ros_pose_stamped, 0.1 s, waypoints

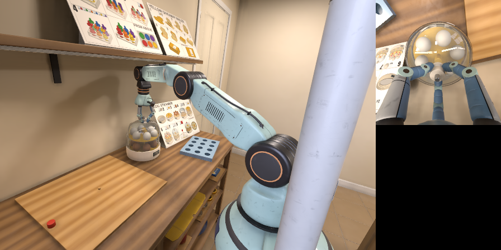R 660 -209 221, 2 -3 -100, 74 68 -1, 21, tips 0 -19 147, 15 8 146, -17 10 146. Base. Camera 11 479 540, 44 -83 -34, -87 -49 8
pose: {position: {x: 0.6598, y: -0.2089, z: 0.2212}, orientation: {x: 0.402, y: 0.916, z: -0.009, w: 0.014}}
gripper: {position: 0.0211}
thumb: {thumb_x: 0.0000, thumb_y: -0.0189, thumb_z: 0.1468}
index: {index_x: 0.0150, index_y: 0.0085, index_z: 0.1456}
middle: {middle_x: -0.0169, middle_y: 0.0096, middle_z: 0.1465}
base: {forward: 0.0000, left: 0.0000, turn_left: 0.000}

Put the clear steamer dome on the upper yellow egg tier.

pose: {position: {x: 0.6598, y: -0.2089, z: 0.2190}, orientation: {x: 0.402, y: 0.915, z: -0.008, w: 0.018}}
gripper: {position: 0.0071}
thumb: {thumb_x: -0.0010, thumb_y: -0.0009, thumb_z: 0.1379}
index: {index_x: 0.0000, index_y: -0.0035, index_z: 0.1366}
middle: {middle_x: 0.0011, middle_y: -0.0054, middle_z: 0.1345}
base: {forward: -0.0001, left: 0.0003, turn_left: 0.000}
